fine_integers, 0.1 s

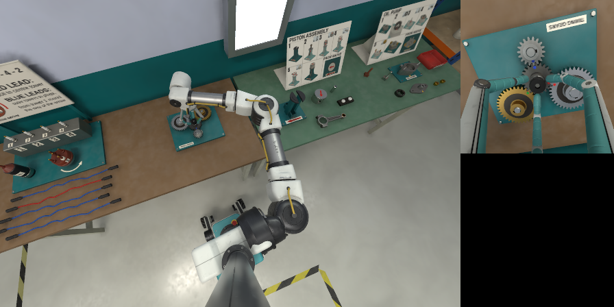R 691 -69 74, 0 1 -100, 73 68 0, 38, tips 0 -26 200, 23 13 199, -22 13 199. Base. Camera 113 -29 959, 32 -15 -93, -43 -90 0
69075,-6864,7414,-12484,-28764,-66,3847,0,-2554,19969,2258,1284,19925,-2206,1258,19940,0,0,0

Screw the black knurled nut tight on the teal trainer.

69024,-6825,7366,-2435,-31243,-52,3814,0,-2548,19972,2274,1286,19922,-2124,1206,19934,-1,0,-1
